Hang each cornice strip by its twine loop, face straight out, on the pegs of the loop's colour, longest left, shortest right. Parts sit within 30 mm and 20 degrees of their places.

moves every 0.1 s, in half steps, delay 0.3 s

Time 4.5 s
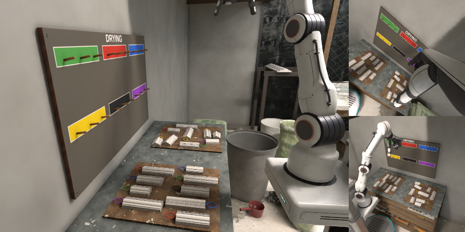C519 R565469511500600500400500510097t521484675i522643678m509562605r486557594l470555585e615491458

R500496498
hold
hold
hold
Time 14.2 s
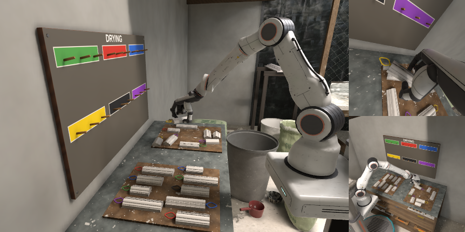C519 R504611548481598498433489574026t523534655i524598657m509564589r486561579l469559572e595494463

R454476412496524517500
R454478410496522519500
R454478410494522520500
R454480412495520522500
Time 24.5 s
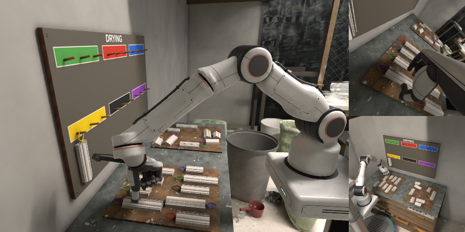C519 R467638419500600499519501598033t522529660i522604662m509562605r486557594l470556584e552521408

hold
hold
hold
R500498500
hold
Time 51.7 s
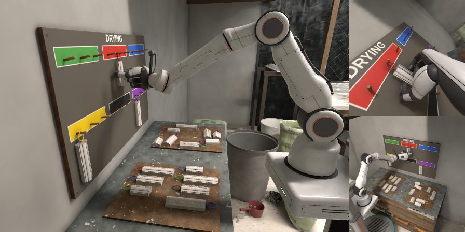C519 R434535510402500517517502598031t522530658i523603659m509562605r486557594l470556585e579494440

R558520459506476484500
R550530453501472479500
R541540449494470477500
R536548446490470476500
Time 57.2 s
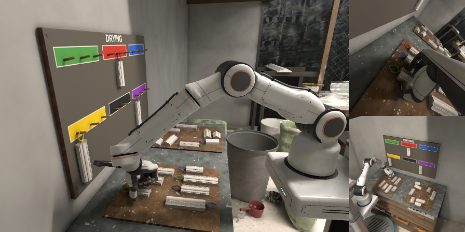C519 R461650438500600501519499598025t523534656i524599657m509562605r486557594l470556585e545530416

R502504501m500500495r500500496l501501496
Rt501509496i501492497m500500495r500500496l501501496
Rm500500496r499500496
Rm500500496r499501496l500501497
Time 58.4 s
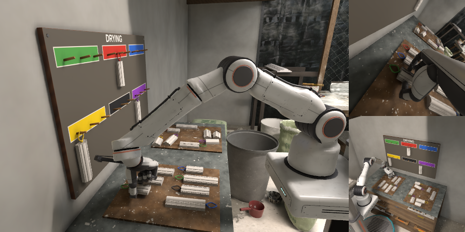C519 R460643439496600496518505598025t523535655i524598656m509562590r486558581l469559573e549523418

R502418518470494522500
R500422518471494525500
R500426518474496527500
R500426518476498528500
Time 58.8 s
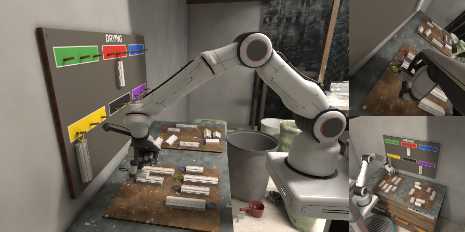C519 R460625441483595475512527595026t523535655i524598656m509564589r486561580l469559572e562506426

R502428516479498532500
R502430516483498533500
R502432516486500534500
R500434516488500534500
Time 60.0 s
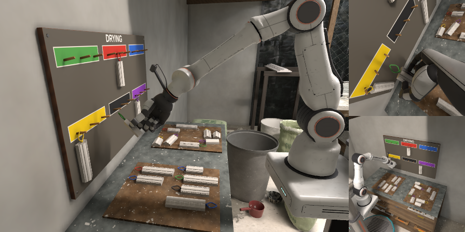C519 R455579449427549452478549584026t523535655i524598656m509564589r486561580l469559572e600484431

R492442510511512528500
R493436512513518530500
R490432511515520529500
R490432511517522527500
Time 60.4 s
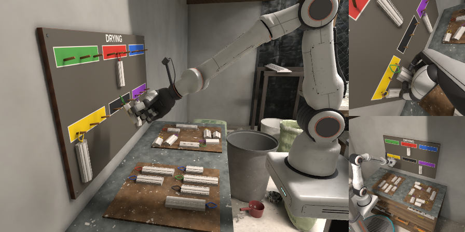C519 R453565451414533461474538589026t523535655i524598656m509564589r486561580l469559572e605482430

R486430512518524524500
R484430510518526524500
R480430509518528522500
R478432509517530519500
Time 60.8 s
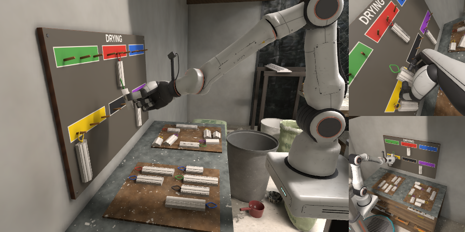C519 R450549455404519478483521596026t523535655i524598656m509564589r486561580l469559572e606482428

R471432509516532517500
R465434508516534515500
R461448509511530512500
R461466507506520509500
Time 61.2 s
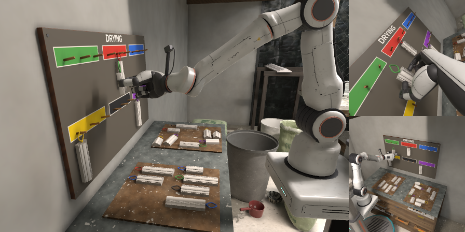C519 R445534459400507502502507600026t523535655i524598656m509564589r486561580l469559572e599484426

R470480505502512508500
R488490503
hold
hold
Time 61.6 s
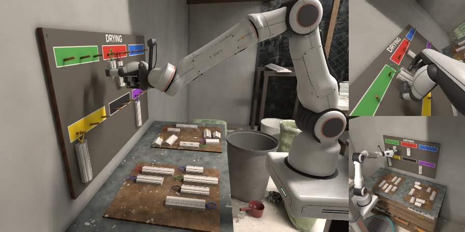C519 R437526461402501518518502598026t523535655i524598656m509564589r486561580l469559572e588488424

hold
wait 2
R501498504
hold
hold
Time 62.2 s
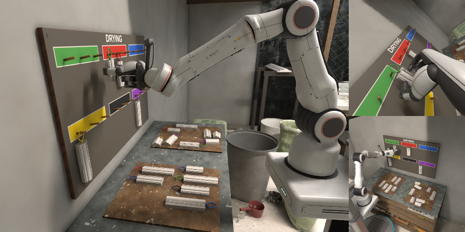C519 R437526461402500519519503598026t523535655i524598656m509564589r486561580l469559572e587488424

hold
R488500503502500500500
R475502506
R465504508
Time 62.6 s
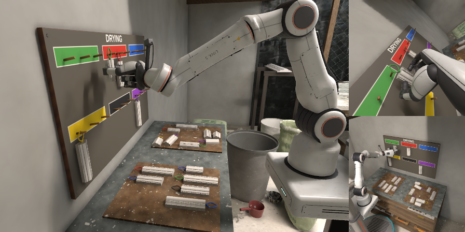C519 R436526462402500519519503598026t523535655i524598656m509564589r486561580l469559572e587488424

R467502508500498500500
R469506507
R471510507
R479516505
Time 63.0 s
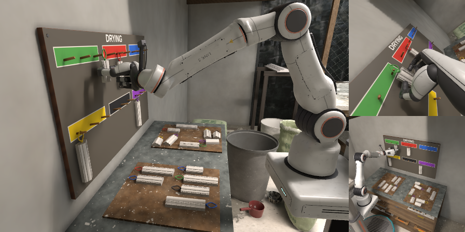C519 R429527463402500518518502598026t523535655i524598656m509564589r486561580l469559572e581491424

R489520505
R497512503
hold
R504498501
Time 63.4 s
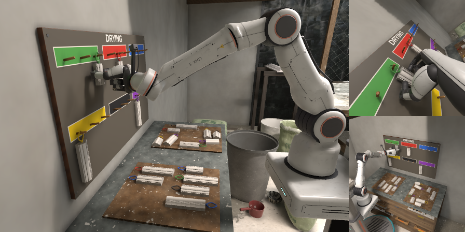C519 R424530464402500518518501598026t523535655i524598656m509564589r486561580l469559572e576495424

hold
hold
hold
Rt501504499i501496498
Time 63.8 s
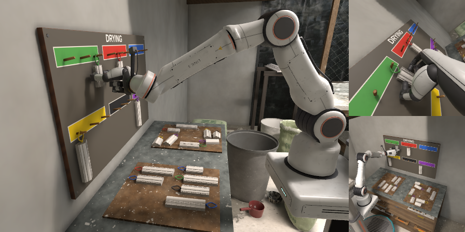C519 R424531464402500518518501598026t523534655i524598656m509564589r486561580l469559572e575495424

Rt499500500i500499500
Rt500499500i500501500
Rt500499500i500502500
Rt500498500i500502500
Rt499498502i499502502
hold
Rt500499501m500498505r500498503l500499502
R504498501m500499508r500495505l501497508
R506498501t501500500m500499508r500498508l500499506
Rm500500509r500499505l501499503
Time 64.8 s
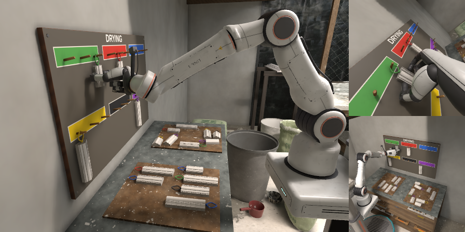C519 R424531464402500518518501598031t522531657i523602658m509564589r486561580l469559572e575495424

Rm500499508r500500503l501498504
Rm500499506r500500503l501498504
Rr500500503l501499505
Rr500500503
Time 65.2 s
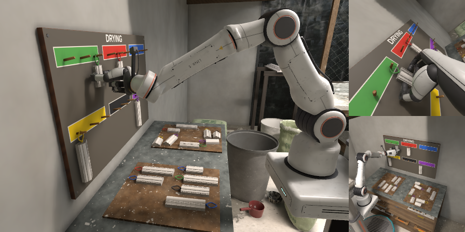C519 R424531464402500518518502598031t523531657i523602659m509563601r486557587l469557579e576495424

R512500499t499498503i499502503m500500501r500500503
R530502495502498500500r500500503
R543504492508492498500t499499502
R545508491518482498500t500500501
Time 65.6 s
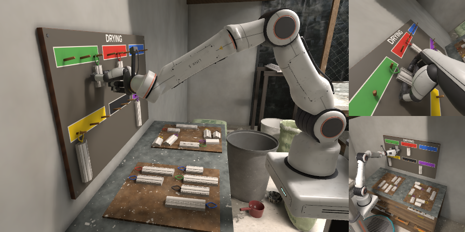C519 R424531464402500518518502598030t523530657i523602659m509562605r486557591l470555584e576494424

R539512493524476496500
R534516494526472496500
R529516493526472496500
R527518493526472496500
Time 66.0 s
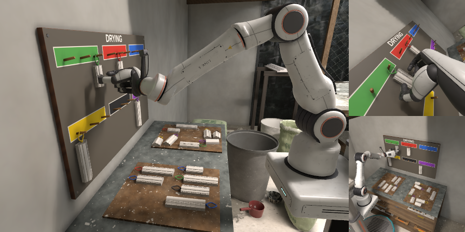C519 R433533462400500509509492599033t522529660i522604662m509562606r486557594l470555584e584490426

R527520493526472496500
R529520493528472495500
R529522491528472495500
R528526489526472496500
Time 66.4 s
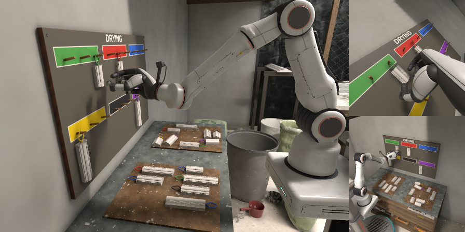C519 R438537459401504490489473596033t522529660i522604662m509562606r486557594l470555584e589488430

R528528489526472496500
R528530489526470496500
R530532489528470495500
R532534486528472495500
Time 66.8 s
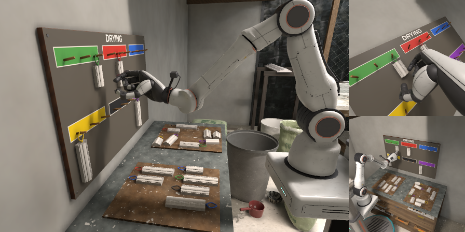C519 R444543456405512471469455584033t522529660i522604662m509562606r486557594l470555584e591487434

R531536484526472496500
R531538484526472496500
R531540484528472495500
R533542484528470495500
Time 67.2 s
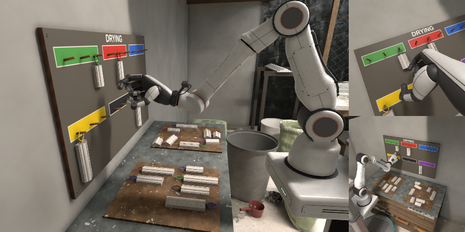C519 R451551452413522456452441565033t522529660i522604662m509562606r486557594l470555584e590488439

R533544482527470493500
R533544482525472494500
R534544479526472496500
R534548479528472495500
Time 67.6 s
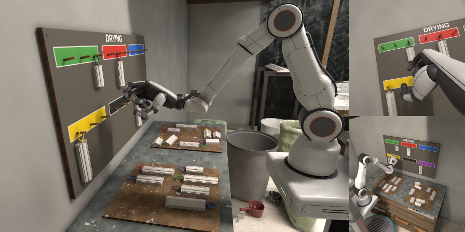C519 R458562447425536445438433541033t522529660i522604662m509562606r486557594l470555584e589490444

R534546479528472495500
R536548479528470495500
R538550479526470496500
R538550479526472496500
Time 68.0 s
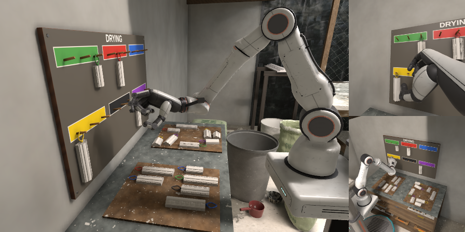C519 R466573443438550439430430513033t522529660i522604662m509562606r486557594l470555584e587491448

R538552477528472495500
R538552477527472493500
R538552477527472493500
R538552477526474496500
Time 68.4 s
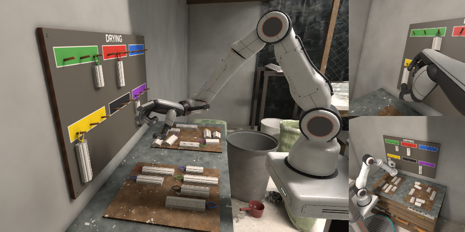C519 R475585438453564439429432484033t522529660i522604662m509562606r486557594l470555584e585493451

R539554474526472496500
R539554474527472493500
R538552477527472493500
R538548477528472495500
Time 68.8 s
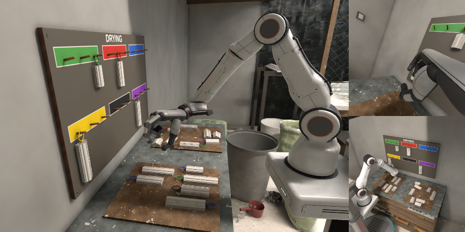C519 R483598433467577445432440457033t522529660i522604662m509562606r486557594l470555584e583494451

R536548477528472495500
R536548477527472493500
R534548479527474493500
R532546478528474495500
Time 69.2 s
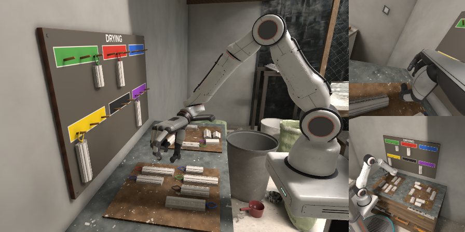C519 R492611429480588457442454432033t522529660i522604662m509562606r486557594l470555584e581495449

R530544478528472495500
R528540481528472495500
R527538483528472495500
R525538484528472495500
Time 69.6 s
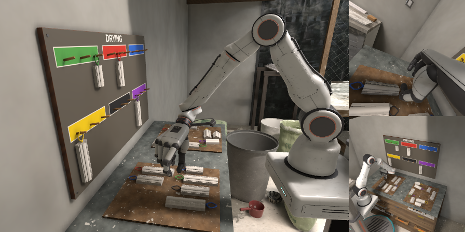C519 R499622425491596473456472415033t522529660i522604662m509562606r486557594l470555584e579495445

R521540485525476494500
R516538488519482495500
R513528493512488499500
R506512499504494501500
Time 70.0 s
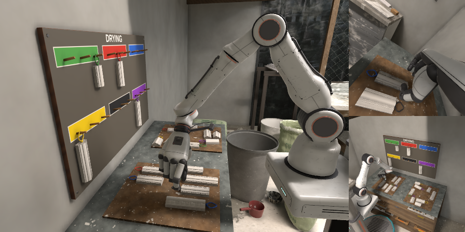C519 R505632422498600492475492404033t522529660i522604662m509562606r486557594l470555584e576496440

hold
hold
R502496500
R508504498
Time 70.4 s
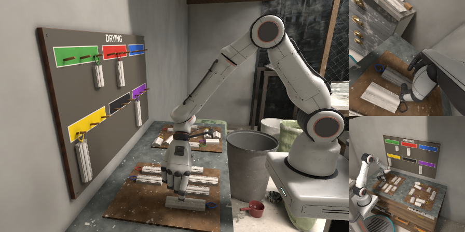C519 R507637422500600500482500402033t522529660i522604662m509562606r486557594l470555584e574497439

R516514496
R518528496500498500500
R514540497
R508544498
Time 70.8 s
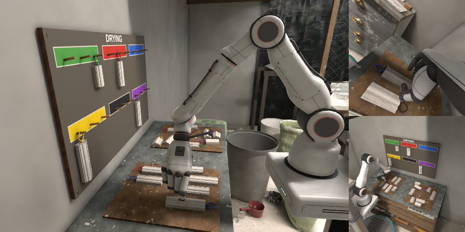C519 R508638421500600499482499402033t522529660i522604662m509562606r486557594l470555584e574497439

R504536499
R501524496
R499510488
R497502480
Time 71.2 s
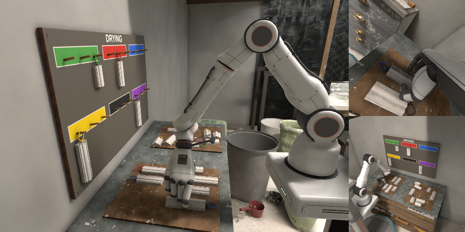C519 R509647421500600499483499401033t522529660i522604662m509562606r486557594l470555584e569501440

R499498480
R501500487500500500500
R502504500
R502504508
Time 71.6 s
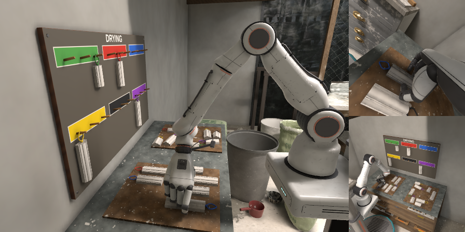C519 R509649417500600500483500401033t522528660i522604662m509562606r486557594l470555584e568501439

R501502506
hold
hold
hold
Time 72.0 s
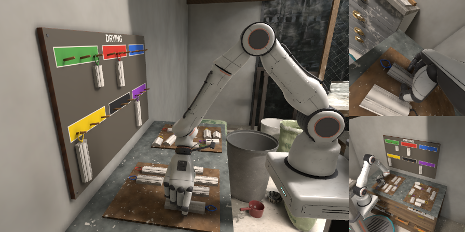C519 R509650418500600499483500401033t522529660i522604662m509562606r486557594l470555584e567502439

R502500500
R502502500
hold
hold
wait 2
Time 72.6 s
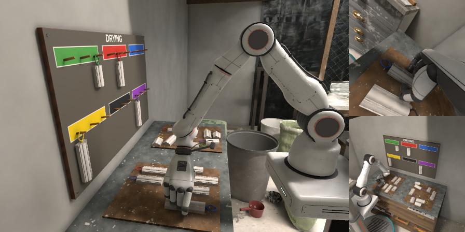C519 R509650417500600500483500401033t522529660i522604662m509562606r486557594l470555584e567502439

R502500501t501506495i501494495
R502502501t502512495i502489495
R502504501t501505498i500501500
R502504500t499499502i499501502m500500499r500500499l500501499
R502504500t499502502i500497501m500500496r500500496l501501497
R502504500t500506500i501491498m500499495l501501496
Rm500500495r500500496l501501496
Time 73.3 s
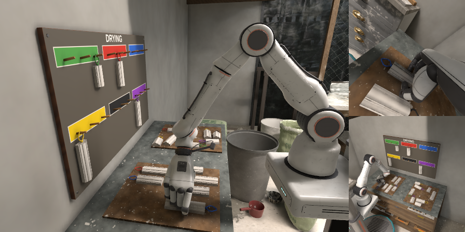C519 R509651418500600499483499401026t523534657i523601659m509562606r486557594l470555584e566503439

Rt501507497i501493497m500500495r500500496l501501496
Rm500500496r500500496
Ri501494497m500500496r500501496l500501497
R502498501m500500496r500501496l500500497
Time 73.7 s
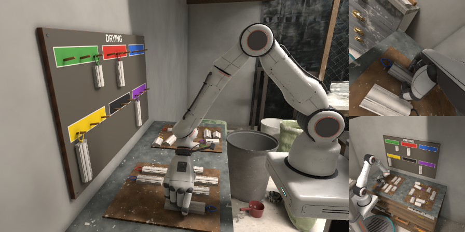C519 R509651418500600499483499401025t523534658i523599659m509561600r486557589l470557580e566503439

R500480502t502510495i502491495m500500496r499501496l500501497
R499456506498502500500m500500496r499501496l500501497
R496432517492508502500
R495420530486514503500i501491497m500501497r500502498l500501498
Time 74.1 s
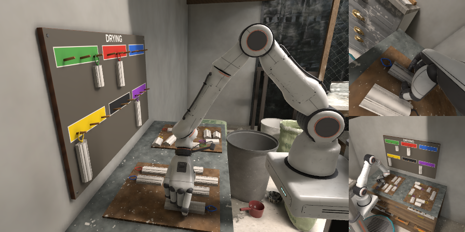C519 R509651418500600499483500401025t523534657i523599658m509562594r486558584l470557576e567502439

R493424539481520505500
R491432541476524504500m500502498r500502499
R492440545472526505500
R493444547472526505500
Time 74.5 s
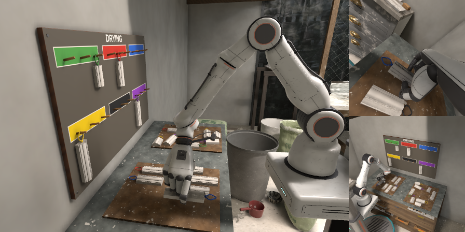C519 R507637422498600493476492403024t524535655i524598656m509562590r486559580l469559573e576496442

R492444551472528505500
R490444552474528504500
R489446556474526504500
R487444559474526504500
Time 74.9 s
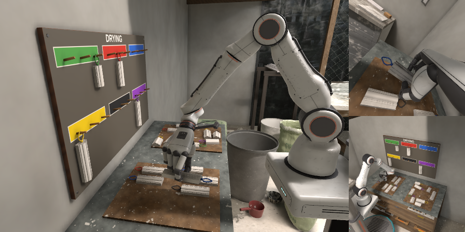C519 R505623430491596474459473413025t524535655i524598656m509564589r486560580l469559572e582494449

R488444562474526504500
R488446562473526507500
R487446567473528507500
R486446569474526504500
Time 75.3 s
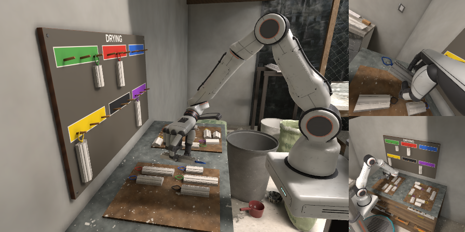C519 R502611442481589459444456430025t524535655i524598656m509564589r486560580l469559572e586494454

R484444572474526504500
R484448570475526506500
R484448570475526506500
R482448572472528505500
